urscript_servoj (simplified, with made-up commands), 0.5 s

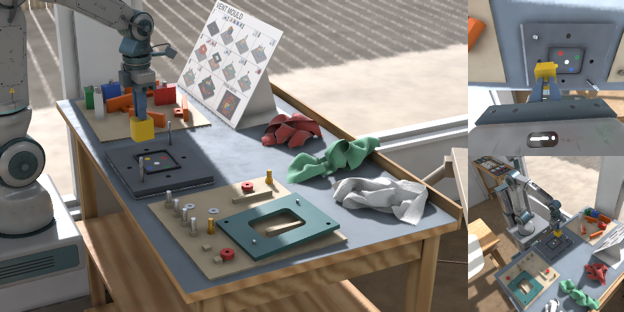R joints -12 -1 6 123 0 58 13, 391 109 984, 0 0 -100, 8 -100 0, 12. Torso joints 427. Base. Camera -124 -1539 1674, 38 82 -43, 91 -43 0
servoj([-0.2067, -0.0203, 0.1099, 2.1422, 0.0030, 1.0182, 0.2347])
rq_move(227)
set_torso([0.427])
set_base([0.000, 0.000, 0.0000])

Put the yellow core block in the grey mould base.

servoj([-0.1596, -0.0103, 0.0638, 2.1949, -0.0030, 0.9627, 0.2478])
rq_move(255)
